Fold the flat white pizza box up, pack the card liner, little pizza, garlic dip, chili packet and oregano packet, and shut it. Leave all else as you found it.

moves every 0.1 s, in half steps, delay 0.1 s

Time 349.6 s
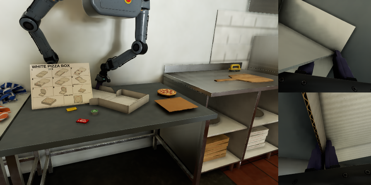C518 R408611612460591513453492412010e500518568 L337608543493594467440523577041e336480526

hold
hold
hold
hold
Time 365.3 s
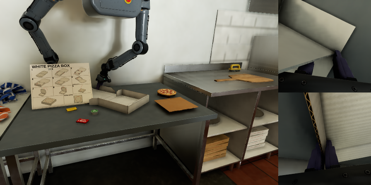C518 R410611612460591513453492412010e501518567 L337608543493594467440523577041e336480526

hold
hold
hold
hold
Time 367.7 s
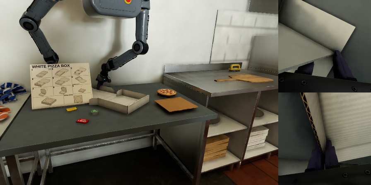C518 R410611612460591514450492414010e502517567 L337608543493594467440522577041e336480526

hold
hold
hold
hold
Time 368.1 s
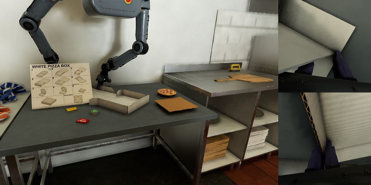C518 R410611612460591514450492414010e502517567 L337608543493594467440522577041e336480526

hold
hold
hold
hold
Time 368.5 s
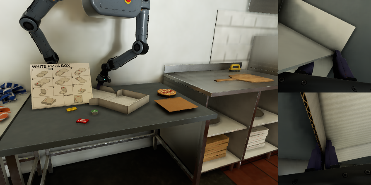C518 R410611612460591514450492414010e502517567 L337608543493594467440522577041e336480526

hold
hold
hold
hold
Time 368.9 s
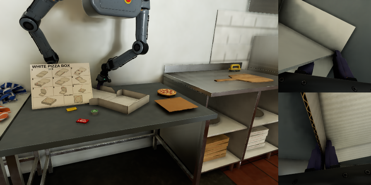C518 R410611612461591514450492413010e502517567 L337608543493594467440522577041e336480526

hold
hold
hold
hold
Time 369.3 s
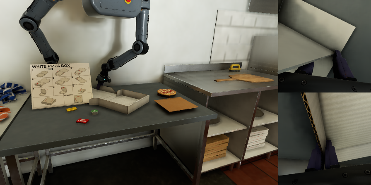C518 R410611612460591514450492414010e502517567 L337608543493594467440522577041e336480526

hold
hold
hold
hold
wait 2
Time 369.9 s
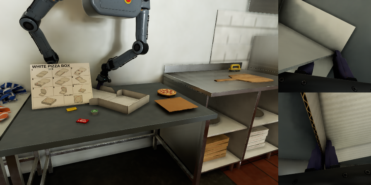C518 R411611612461591514450492414010e502517567 L337608543493594467440522577041e336480526

hold
hold
hold
hold
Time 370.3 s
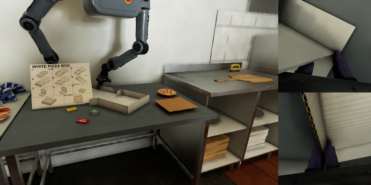C518 R411611612461591514450492414010e502517567 L337608543493594467440522577041e336480526

hold
hold
hold
hold
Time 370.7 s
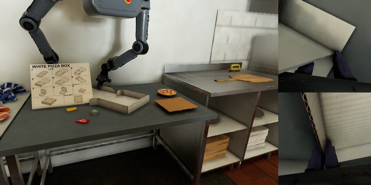C518 R411611612461591514450492414010e502517567 L337608543493594467440522577041e336480526

hold
hold
hold
hold
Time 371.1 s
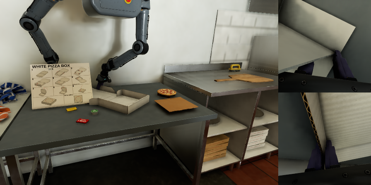C518 R411611612461591514450492414010e502517567 L337608543493594467440522577041e336480526

hold
hold
hold
hold
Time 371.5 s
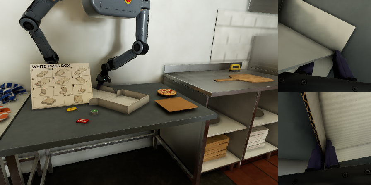C518 R411611612461591514450492414010e502517567 L337608543493594467440522577041e336480526

hold
hold
hold
hold
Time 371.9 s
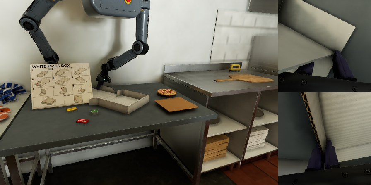C518 R411611612461591514450492414010e502517567 L337608543493594467440522577041e336480526

hold
hold
hold
hold
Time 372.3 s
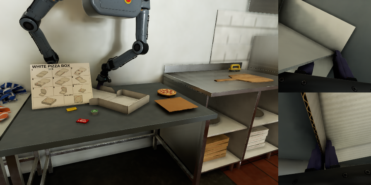C518 R411611612461591514450492414010e502517567 L337608543493594467440522577041e336480526

hold
hold
hold
hold
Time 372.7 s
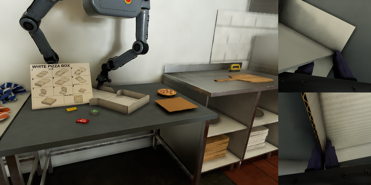C518 R411611612461591514450492414010e502517567 L337608543493594467440522577041e336480526

hold
hold
hold
hold
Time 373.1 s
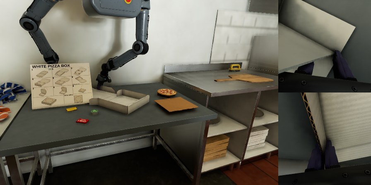C518 R411611612461591514450492414010e502517567 L337608543493594467440522577041e336480526

hold
hold
hold
hold
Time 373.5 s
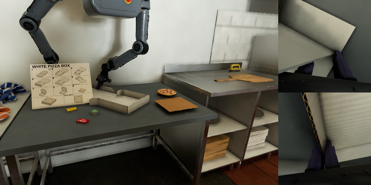C518 R411611612461591514450492414010e502517567 L337608543493594467440522577041e336480526

hold
hold
hold
hold
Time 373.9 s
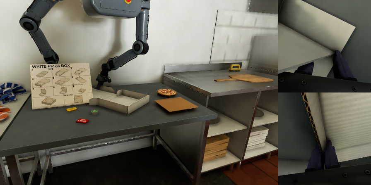C518 R411611612461591514450492414010e502517567 L337608543493594467440522577041e336480526

hold
hold
hold
hold
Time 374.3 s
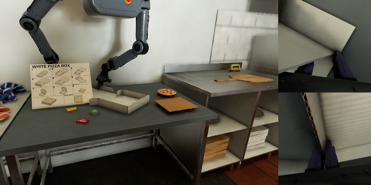C518 R411611612461591514450492414010e502517567 L337608543493594467440522577041e336480526

hold
hold
hold
hold
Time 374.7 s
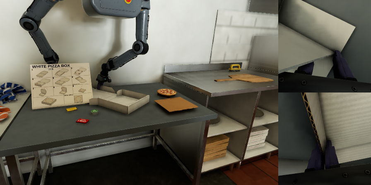C518 R411611612461591514450492414010e502517567 L337608543493594467440522577041e336480526

hold
hold
hold
hold
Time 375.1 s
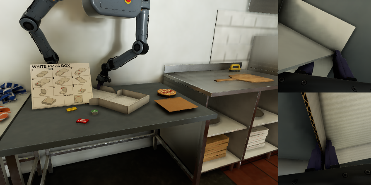C518 R411611612461591514450492414010e502517567 L337608543493594467440523577041e336480526

hold
hold
hold
hold
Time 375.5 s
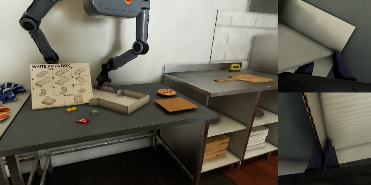C518 R411611612461591514450492414010e502517567 L337608543493594467440523577041e336480526

hold
hold
hold
hold
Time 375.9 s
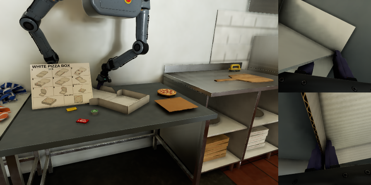C518 R411611612461591514450492414010e502517567 L337608543493594467440523577041e336480526

hold
hold
hold
hold
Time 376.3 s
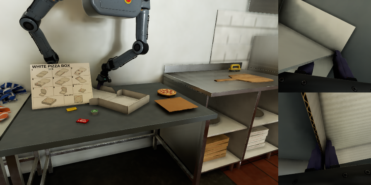C518 R411611612461591514450492414010e502517567 L337608543493594467440522577041e336480526

hold
hold
hold
hold
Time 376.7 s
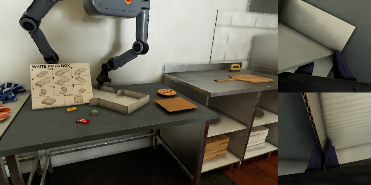C518 R411611612461591514450492414010e502517567 L337608543493594467440522577041e336480526

hold
hold
hold
hold
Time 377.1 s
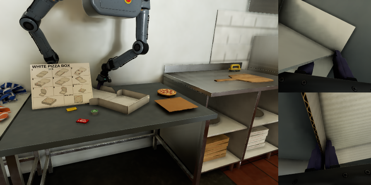C518 R411611612461591514450492414010e502517567 L337608543493594467440522577041e336480526

hold
hold
hold
hold
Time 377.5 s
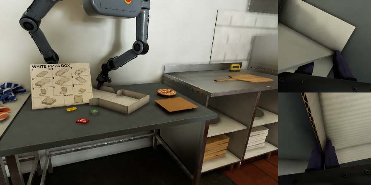C518 R411611612461591514450492414010e502517567 L337608543493594467440522576041e336480526

hold
hold
hold
hold
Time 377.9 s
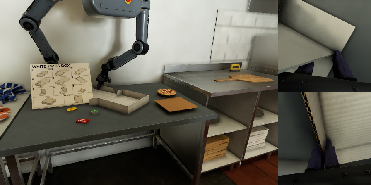C518 R411611612461591514450492414010e502517567 L337608543493594467440523576041e336480526

hold
hold
hold
hold
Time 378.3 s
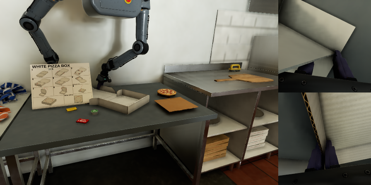C518 R411611612461591514450492414010e502517567 L337608543493594467440522577041e336480526

hold
hold
hold
hold
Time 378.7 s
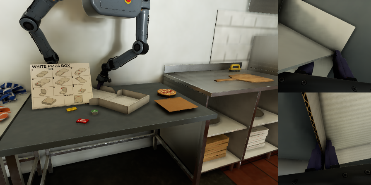C518 R411611612461591514450492414010e502517567 L337608543493594467440522576041e336480526

hold
R549524543
hold
hold
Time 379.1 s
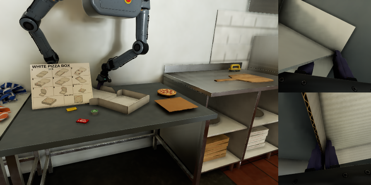C518 R411611612461591514450492414010e502517567 L337608543493594467440523576041e336480526

hold
hold
hold
hold
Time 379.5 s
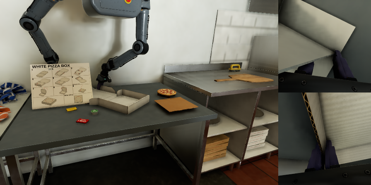C518 R411611612461591514450492414010e502517567 L337608543493594467440522577041e336480526

hold
hold
hold
hold
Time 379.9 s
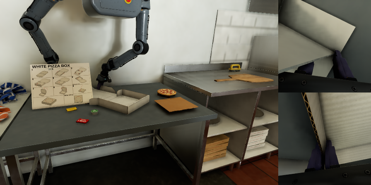C518 R411611612461591514450492414010e502517567 L337608543493594467440523576041e336480526

hold
hold
hold
hold
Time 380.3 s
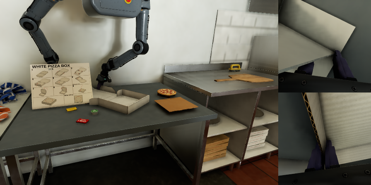C518 R411611612461591514450492414010e502517567 L337608543493594467440523576041e336480526

hold
hold
hold
hold
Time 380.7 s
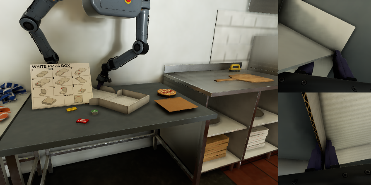C518 R411611612461591514450492414010e502517567 L337608543493594467440523576041e336480526

hold
hold
hold
R549524543
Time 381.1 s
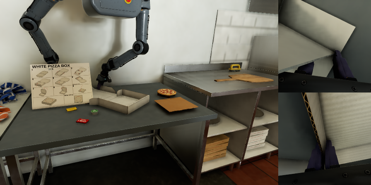C518 R411611612461591514450492414010e502517567 L337608543493594467440523576041e336480526

R550524541
hold
R552524542
hold
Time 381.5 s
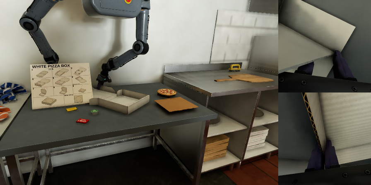C518 R411611612461591514450492414010e502517567 L337608543493594467440523576041e336480526

R553524541
hold
R554524542
hold
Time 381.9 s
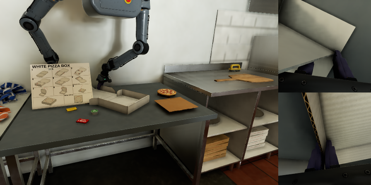C518 R411611612461591514450492414010e503517566 L337608543493594467440523577041e336480526

R554524542
R555524540
hold
hold
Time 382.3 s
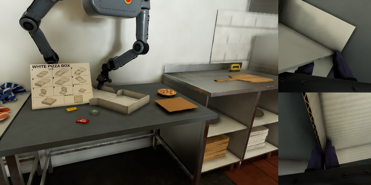C518 R412611612461591514450492414010e503517566 L337608543493594467440523577041e336480526

hold
hold
hold
hold
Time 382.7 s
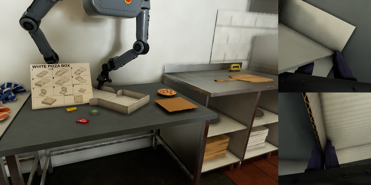C518 R412611612460591515450492414010e503517566 L337608543493594467440522577041e336480526

hold
hold
hold
hold
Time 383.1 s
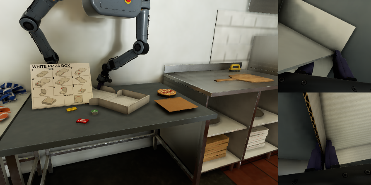C518 R412611612461591514450492414010e503517566 L337608543493594467440522577041e336480526

hold
hold
R552524542
hold
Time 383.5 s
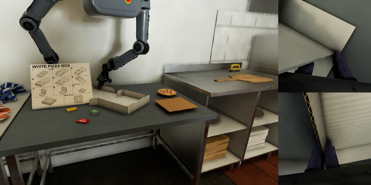C518 R412611612461591514450492414010e503517566 L337608543493594467440522577041e336480526

hold
hold
hold
hold
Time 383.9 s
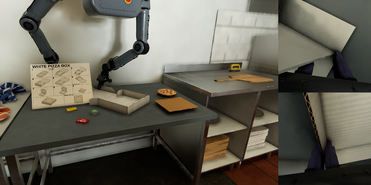C518 R412611612461591514450492414010e503517566 L337608543493594467440522577041e336480526

hold
hold
hold
hold
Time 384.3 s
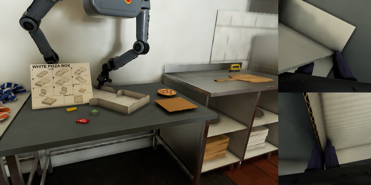C518 R412611612460591514450492414010e503517566 L337608543493594467440522577041e336480526

hold
hold
hold
hold
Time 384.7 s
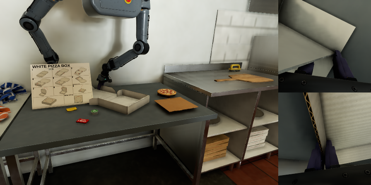C518 R412611612461591514450492414010e503517566 L337608543493594467440522577041e336480526

hold
hold
hold
hold
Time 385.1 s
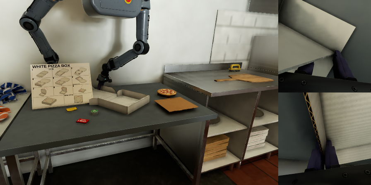C518 R412611612461591514450492414010e503517566 L337608543493594467440522577041e336480526

hold
hold
hold
hold
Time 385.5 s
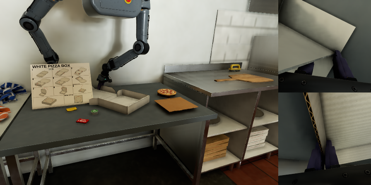C518 R412611612461591514450492414010e503517566 L337608543493594467440522577041e336480526

hold
hold
hold
hold
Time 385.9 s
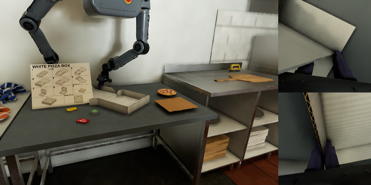C518 R412611612461591514450492414010e503517566 L337608543493594467440522577041e336480526

hold
hold
hold
hold
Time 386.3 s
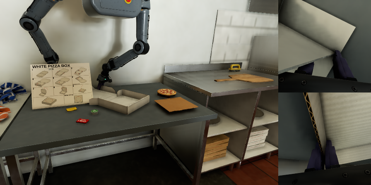C518 R412611612461591514450492414010e503517566 L337608543493594467440522577041e336480526

hold
hold
hold
hold
